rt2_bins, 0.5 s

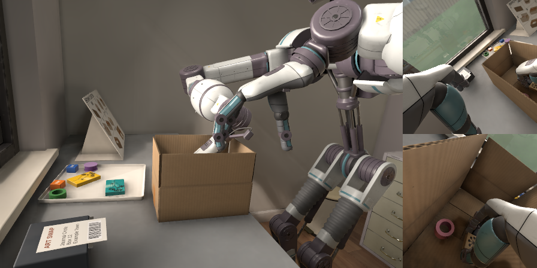R 554 54 815, -17 1 -98, 98 -5 -17, 38, tips 22 26 154, 30 83 155, 5 85 155. L 556 292 1045, 1 -1 -100, -97 26 -1, 119, tips 21 14 152, 30 -130 154, 6 -130 155. Base. Camera 827 718 1177, -33 -91 -25, -95 32 7

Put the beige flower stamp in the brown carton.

0 128 128 141 128 128 128 147 128 122 128 128 135 128 128 134 128 128 128 128 128 128 128 0 128 128 128 128 128 128 128 128 128 128 128 128
